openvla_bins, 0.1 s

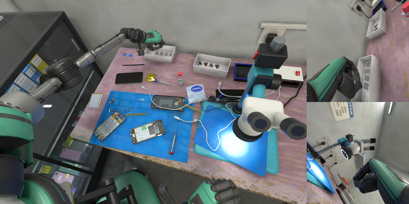R 228 250 494, 94 -10 33, 10 -83 -54, 0, tips 13 40 123, 21 48 125, 4 50 125, -12 51 122, -28 53 109. L 23 -300 916, 19 20 96, -91 40 10, 0, tips 18 -40 106, 19 -53 108, 7 -44 65, -10 -42 58, -22 -41 53. Camera 694, -15 -52 -84

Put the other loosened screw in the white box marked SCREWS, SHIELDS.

128 128 128 128 128 128 1 128 128 128 128 128 128 128 128 128 128 128 128 128 128 128 128 128 128 128 128 128 0 128 128 128 128 128 128 128 128 128 128 128 128 128 128 128
